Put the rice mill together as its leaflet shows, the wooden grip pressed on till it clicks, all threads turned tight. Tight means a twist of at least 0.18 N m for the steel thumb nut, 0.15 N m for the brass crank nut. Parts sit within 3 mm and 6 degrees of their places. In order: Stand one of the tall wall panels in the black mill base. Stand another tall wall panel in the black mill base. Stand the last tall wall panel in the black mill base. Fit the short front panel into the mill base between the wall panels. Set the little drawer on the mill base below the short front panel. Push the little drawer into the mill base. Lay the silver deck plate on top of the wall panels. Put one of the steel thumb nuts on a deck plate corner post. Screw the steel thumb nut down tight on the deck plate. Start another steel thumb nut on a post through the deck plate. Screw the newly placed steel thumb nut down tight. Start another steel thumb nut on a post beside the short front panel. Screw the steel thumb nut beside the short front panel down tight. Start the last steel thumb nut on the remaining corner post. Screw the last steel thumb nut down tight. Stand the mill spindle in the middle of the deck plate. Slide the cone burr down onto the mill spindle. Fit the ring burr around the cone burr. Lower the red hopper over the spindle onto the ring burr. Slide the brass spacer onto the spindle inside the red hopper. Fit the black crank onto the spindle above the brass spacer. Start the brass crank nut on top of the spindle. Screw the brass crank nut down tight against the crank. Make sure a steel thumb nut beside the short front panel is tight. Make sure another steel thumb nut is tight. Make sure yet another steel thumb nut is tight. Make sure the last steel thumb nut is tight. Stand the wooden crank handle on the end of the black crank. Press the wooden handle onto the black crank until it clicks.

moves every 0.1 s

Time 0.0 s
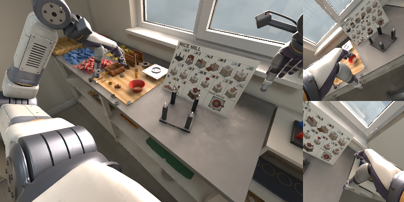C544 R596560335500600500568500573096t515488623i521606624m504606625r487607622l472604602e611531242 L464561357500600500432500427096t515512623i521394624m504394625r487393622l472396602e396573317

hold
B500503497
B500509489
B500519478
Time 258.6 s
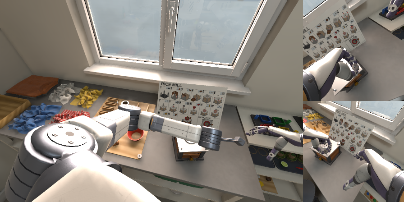C544 R619632317457590493483500599096t515488623i521606624m504606625r487607622l472604602e612598224 L570651327516598490476494403016t513470624i524438626m506438625r490457556l478459551e478606335

hold
hold
L501501499501500500500
L502502498502500501500
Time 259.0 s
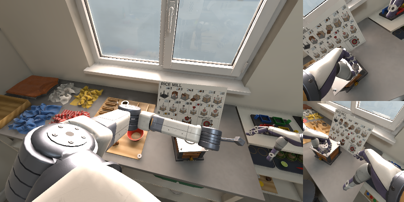C544 R619632317457590493483500599096t515488623i521606624m504606625r487607622l472604602e611598224 L570651327516598490476494403016t513470624i524438626m506438625r490457556l478459551e477606335

L502504498
L501506499t503482494
L500507500e500499500
L500506500
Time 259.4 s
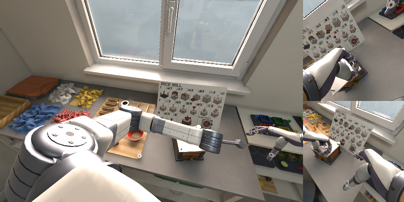C544 R619633317457590493483500599096t515488623i521606624m504606625r487607622l472604602e611598224 L571653327515598491476495403016t514470624i524438626m506439625r490457556l478459551e478607334

L499504501
hold
hold
hold
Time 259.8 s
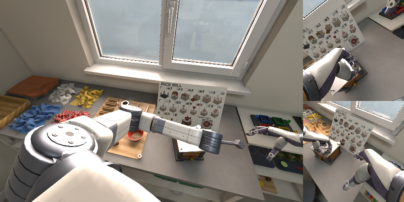C544 R619633317457590493483500599096t515488623i521606624m504606625r487607622l472604602e612598224 L571654327516598492476496403016t514470624i524438626m506439625r490457556l478459551e479606335

L500498500
L499493500
L500492500
hold
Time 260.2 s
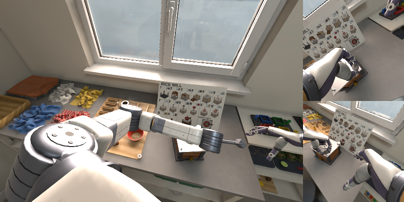C544 R619633317457590493483500599096t515488623i521606624m504606625r487607622l472604602e611598224 L571652327515598491476495403017t514470624i524438626m506439625r490457556l478459551e479606335

hold
hold
hold
L500502501500500499500
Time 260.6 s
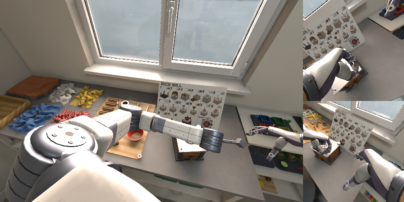C544 R619633317457590493483500599096t515488623i521606624m504606625r487607622l472604602e611598224 L571651327515598491476495403017t514470624i524438626m506439625r490457556l478459551e479606335

L499505501
L499507501500500499500
L499508500
L500505500
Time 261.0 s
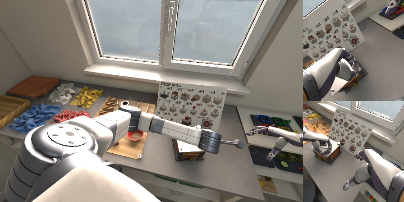C544 R619633317457590493483500599096t515488623i521606624m504606625r487607622l472604602e612598224 L571654327516598491476496403017t514470624i524438626m506439625r490457556l478459551e478607334

hold
hold
hold
L500501500
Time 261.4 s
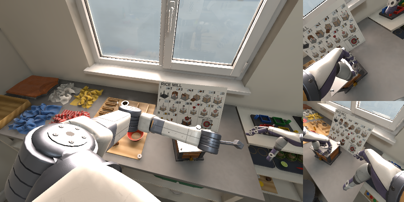C544 R619633317457590493483500599096t515488623i521606624m504606625r487607622l472604602e611598224 L571654327516598491476496403017t514470624i524438626m506439625r490457556l478459551e478607334

L500503500500501500500
L500504500500502500500
L500504500500506500500
L501503501500523500500
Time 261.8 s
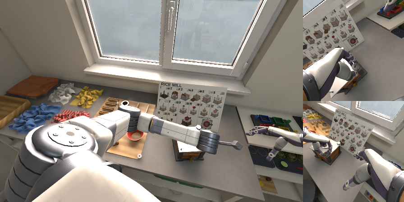C544 R619633317457590493483500599096t515488623i521606624m504606625r487607622l472604602e611598224 L571656327516598491471496405017t514470624i524438626m506439625r490457556l478459551e477607334

L502501501500542500500e475477521
L502499501499554500500
L502499501499557500500
L502500500499553499500e490464522
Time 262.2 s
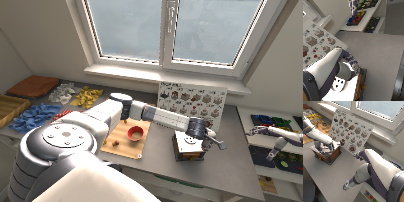C544 R619633317457590493483500599096t515488623i521606624m504606625r487607622l472604602e612598224 L571656327505598482417495445017t514470624i524438626m506439625r490457556l478459551e468597342

L502499499499549499500
L502499499499545500500
L502499499500543500500
L502499499500541500500
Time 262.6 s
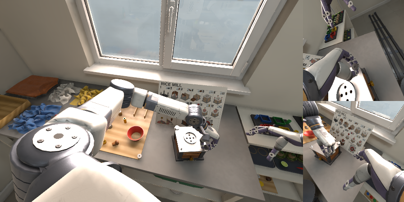C544 R619632317457590493483500599096t515488623i521606624m504606625r487607622l472604602e611598224 L571656327495598482400495500017t514470624i524438626m506439625r490457556l478459551e470585348

L501499499500541500500
L502499498499542500500
L502499498499545499500
L501499498499550499500
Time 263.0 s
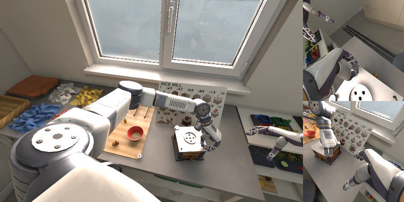C544 R619632317457590493483500599096t515488623i521606624m504606625r487607622l472604602e612598224 L571656327486598487415495553017t514470624i524437626m506439625r490457556l478459551e479586347

L501499497500555500500e550503484
L501499497500557500500
L500499497500558500500
L500499497500559500500e559491472
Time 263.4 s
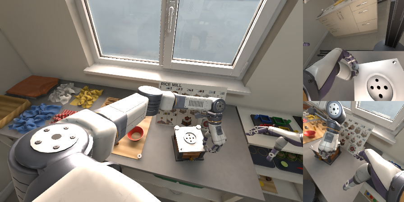C544 R619633317457590493483500599096t515488623i521606624m504606625r487607622l472604602e611598224 L571656327482598499474496596017t514470624i524438626m506439625r490457556l478459551e498587339

L499499497500559500500
L499499497501558501500e551485469
L498499497501558501500
L498499498501558500500
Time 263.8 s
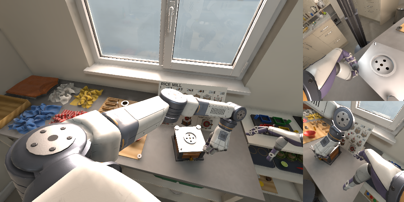C544 R618633317457590493483500599096t515488623i521606624m504606625r487607622l472604602e611598224 L571656326486598512547496588017t514470624i524438626m506439625r490457556l478459551e518582328

L497499499501556500500
L498499500501539500500
L499499500501519501500
hold
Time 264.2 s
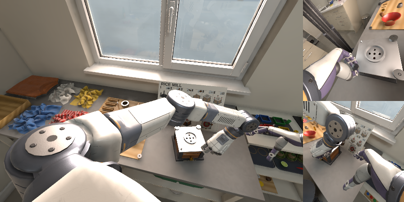C544 R619632317457590493483500599096t515488623i521606624m504606625r487607622l472604602e611598224 L571656326493598517581496559017t514470624i524438626m506439625r490457556l478459551e523581324

hold
L499499501497499498500t501485496i499510497m500505498e499496505
L499499502494498497500t501494499i499504499m500502499
L499498503492498496500t500501500i500499500m500499500
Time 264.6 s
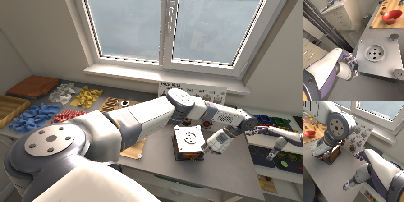C544 R619632317457590493483500599096t515488623i521606624m504606625r487607622l472604602e611598224 L571656326495599512580497560018t514471625i524437626m506438625r490457556l478459551e522580325

L499499503491498496500t500503500i500497500m500497500
L499499502491498496500t500505500i500495500m500496500
L499500502492495496500t501506500i499493500m500493500r500501502l501502502
L499501501495477497500t501503500i500496500m500495500r500502506l500502505
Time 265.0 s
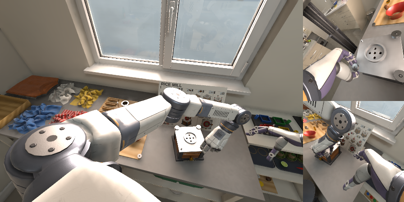C544 R619633317457590493483500599096t515488623i521606624m504606625r487607622l472604602e611598224 L571655327499600502576499565030t514476625i524431626m506432626r490458557l479460552e520580327

L500501500498458498500r500502504l500501504
L499501501499444499500r500503504l500500503e459509529
L499500501500441500500r500501505
L499500501500440500500l501500502
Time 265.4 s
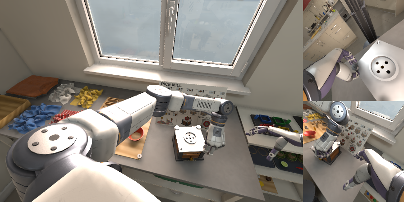C544 R619633317457590493483500599096t515488623i521606624m504606625r487607622l472604602e611598224 L571656327499600501516499599031t515476624i524430626m506430625r490461563l478460556e506584336

L500499500500440499500r500499503e441506527
L499499500500440499500l500500502
L499499499499441499500r500500501l500500502
L499500499499445499500e452496515
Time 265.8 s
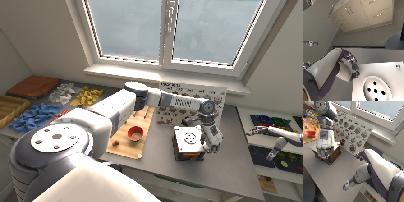C544 R619633317457590493483500599096t515488623i521606624m504606625r487607622l472604602e612598224 L571656327499600501443499582031t515476624i524430626m506430625r490460566l478461558e485586345

L500500499500450499500
L500500499500455499500
L500500498500458499500e477500503
L500500499500460499500e480512498
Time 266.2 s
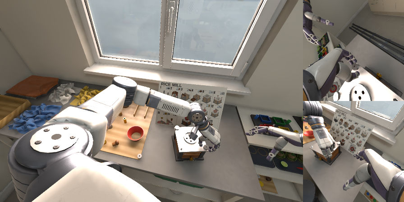C544 R619633317457590493483500599096t515488623i521606624m504606625r487607622l472604602e611598224 L571656327499600501407499536031t515476624i524430626m506430625r490460566l478460559e473583349

L500500499500460500500
L500500500500458500500
L501500500500456499500
L501500500500451499500
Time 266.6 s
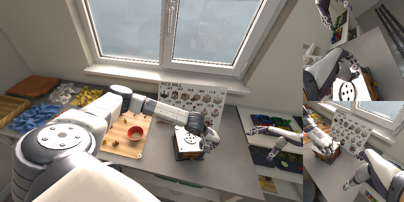C544 R619632317457590493483500599096t515488623i521606624m504606625r487607622l472604602e612598224 L571656327500600500402500482031t515476624i524430626m506430625r490460566l478460559e469590346

L501500500500446500500
L501500500501442500500
L501500500501441500500e533531473
L501500500501440500500
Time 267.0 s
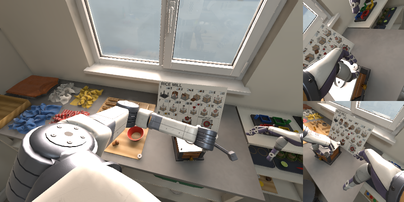C544 R619632317457590493483500599096t515488623i521606624m504606625r487607622l472604602e612598224 L571655327501600500440500420031t515476624i524430626m506430625r490460566l478460559e475604337

L500500500500440501500
L500501499500440501500e547521465
L500501499500441501500
L501501498500449501500e545498479
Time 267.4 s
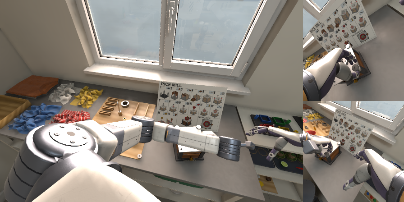C544 R619633317457590493483500599096t515488623i521606624m504606625r487607622l472604602e611598224 L571655327501600500504500400031t515476624i524430626m506430625r490460566l478460559e491612325

L500501498500460502500e540472504
L500500500500468502500e536456519
L499500502500471501500e531458516
L499500501500477501500e522471507
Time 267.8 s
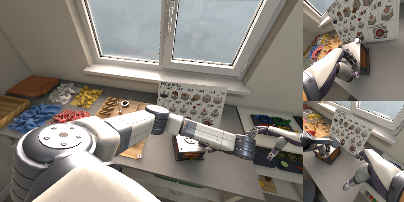C544 R619632317457590493483500599096t515488623i521606624m504606625r487607622l472604602e611598224 L571656327500600501553500415031t515476624i524430626m506430625r490460566l478460559e505600327

L500499500500487501500
hold
hold
hold
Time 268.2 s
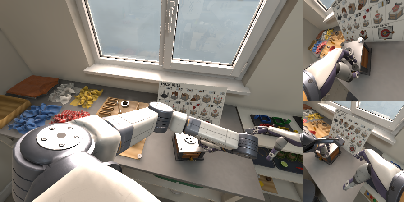C544 R619633317457590493483500599096t515488623i521606624m504606625r487607622l472604602e612598224 L571656327500600501559501419031t515476624i524430626m506430625r490460566l478460559e508597328

L500500501500501500500t500495500i500507500m500505500
L500500500500502500500
L500500500500503500500t500495500m500505500
L500500500499506500500t500496499i499504499m500502499
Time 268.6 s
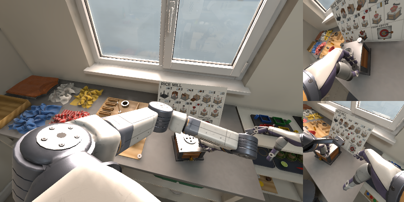C544 R619633317457590493483500599096t515488623i521606624m504606625r487607622l472604602e611598224 L571656327500600500557501418021t515472625i524436626m506436626r490460566l478460559e508597328

L500501500499523500500t501486496i498509497m500506497r500499498l501500499
L500501500500542499500t502477492i498514495m500510495r500500497l501500497e478486524
L499500500500555499500r500500497
L499499500500559500500m500509497r500500497l500500498e465475533
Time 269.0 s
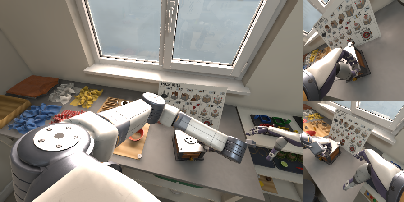C544 R619633317457590493483500599096t515488623i521606624m504606625r487607622l472604602e612598224 L571656327500600500506500400017t515469624i525437625m506438624r490460563l479460556e501592335

L500500501500559500500t502480493r500500497l500500498
L500500501500559500500t502482494i497511497m499507498r500500497l500500498e461474528
L500500501500559500500t502484495i498510497m499506498r500500497l501499498
L500500500500559500500t501486496i498509498m500505499r500499497l500499498e464471521
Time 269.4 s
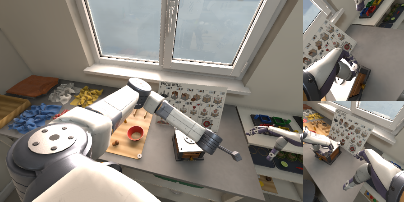C544 R619632317457590493483500599096t515488623i521606624m504606625r487607622l472604602e612598224 L571656327500600501434500425017t516470624i524437626m506438624r490460559l479460554e487583346

L500500501499559500500t500488497i499508498m500504499l500499498
L500500501499558500500t500490497m500503499r500499498l500499498e479465514
L500501500499551500500t500492498i499507498m500502499
L500501500499543500500t499494498i499505498m501501499r499499499l500499499e508460506
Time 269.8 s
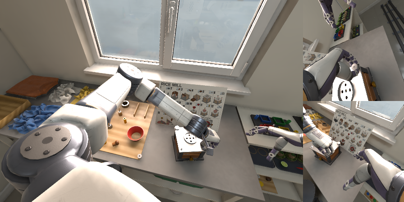C544 R619633317457590493483500599096t515488623i521606624m504606625r487607622l472604602e612598224 L571656327499600501401499488018t516470624i525437626m506437625r491459557l479459552e479571351

L500501499499538500500t499496499r499498499
L500500499499530500500t500495499r499499500l500500501e535450496
Re501499500 L500500501500520500500t501492498i498507498m500504499e531459493
Re501499501 L500500502500513500500t502485496i498509498m500507498e516482496
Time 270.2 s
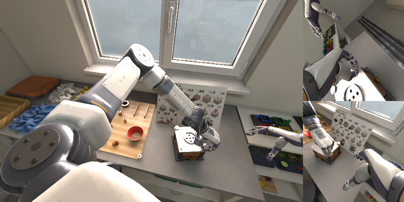C544 R618633317457590493483500599096t515488623i521606624m504606625r487607622l472604602e611598224 L571656327500600500403500524018t515470624i524437625m506437625r490458557l478458552e488553351

L500500502500511500500t502483495i498510497m500508497l500500499e499503501
L500500501500511500500t501484495m500506498r500499499
L501500500500512500500t500487496i498508497m500505498
L500500500500512500500t499489497m500504499
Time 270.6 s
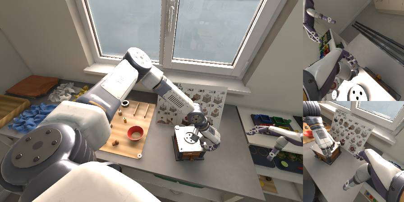C544 R619632317457590493483500599096t515488623i521606624m504606625r487607622l472604602e612598224 L571655327499600500406499535017t516469624i524437626m506437625r490457556l478458551e487557351

L500500500500513499500t499490497i499507498
L500500500500512499500e487526500
L500500500500513500500
L501500500500523500500t499490497e494534495
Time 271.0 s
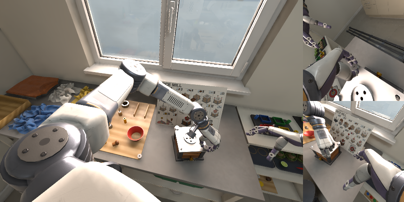C544 R619633317457590493483500599096t515488623i521606624m504606625r487607622l472604602e612598224 L571656327500600500415500553018t516470624i525437626m506437625r490457556l478458551e482567352

L501500501500536500500t499491498m500503499e503543490
L501500501499547500500i498506498
L501500501500555500500t499492498
L501500500500558500500t499493498i499505499
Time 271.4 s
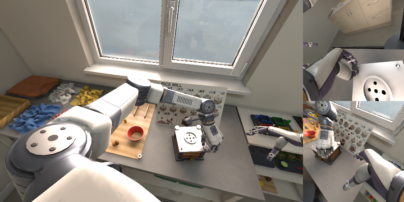C544 R619632317457590493483500599096t515488623i521606624m504606625r487607622l472604602e612598224 L571656327500600500462500592018t516470624i524437626m506437625r490457556l478458551e487580347

L501500500500560500500t498493498i499506498m500503499e557501476
L501500500500560500500
L501500500501560500500m500502499
L501499499501560500500
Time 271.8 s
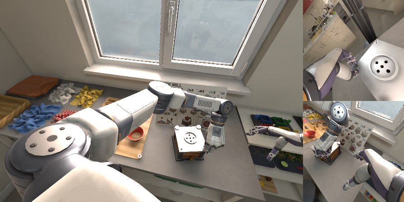C544 R619632317457590493483500599096t515488623i521606624m504606625r487607622l472604602e612598224 L571656327501600499538500593018t515470624i524438625m506437625r490457556l478458551e507580337

L501499499501560501500t499490498m500503499e547492466
L501499499501550501500t499489497i499506499m500504499
L502499500502530501500t500488497
Lt499489497
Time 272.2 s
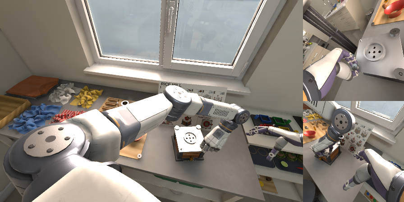C544 R618633317457590493483500599096t515488623i521606624m504606625r487607622l472604602e611598224 L571656327500600499580501560017t516470624i525437626m506437625r490457556l478458551e520578328

Lt499491498m500502499r500500499
Lt498494498i499504498m500501499
Lt498496499i499503499r501500500
Lt499498500i500501500m500501500r500500501
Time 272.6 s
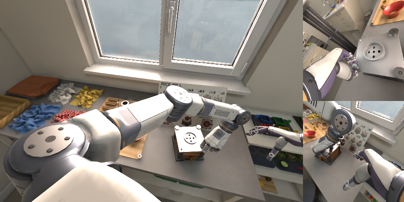C544 R619632317457590493483500599096t515488623i521606624m504606625r487607622l472604602e612598224 L571656327500600500581500559019t515470624i525437626m506437625r490457556l478458551e521578327

L500499499500499500500t500501500i500499500m500499500
L500500500500498500500t501503500i500498500m500498500r499500500
L500500500500495500500t501505500i500496500m500495500
L500500500500479500500t500505500i499493500m500495500r500501502l500501501
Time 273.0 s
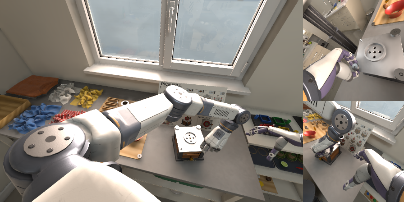C544 R619632317457590493483500599096t515488623i521606624m504606625r487607622l472604602e612598224 L571656327500600500578500563026t516474624i525433626m506433625r490457557l478458551e521578327

L500500501500459500500t499502500i499495499r500500504l501502505e475503520
L499501502500445500500i499498499r500501504l501501504
L499500502500441500500r501503504l501502504
L499500501500441500500i500501500r500502504l501502503e445502533
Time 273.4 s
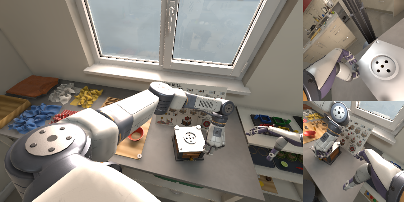C544 R619632317457590493483500599096t515488623i521606624m504606625r487607622l472604602e612598224 L571656327499600500519500598030t515476624i524430625m506431625r490460562l479461556e508580336

L499499500500441499500r500501505l501501503
L499499499500440499500
L499499499500441499500e445494522
L500500500500446499500l500500501
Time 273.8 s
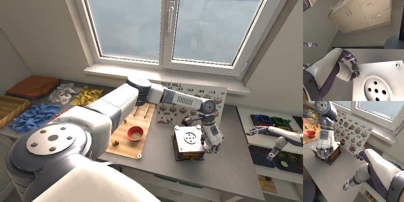C544 R619632317457590493483500599096t515488623i521606624m504606625r487607622l472604602e612598224 L571656327499600501445499584030t515476624i524431625m506431625r490460566l479461559e487580347

L500500500500452499500e470479514
L500500499500458499500
L500499499500463499500
L499500499499468500500
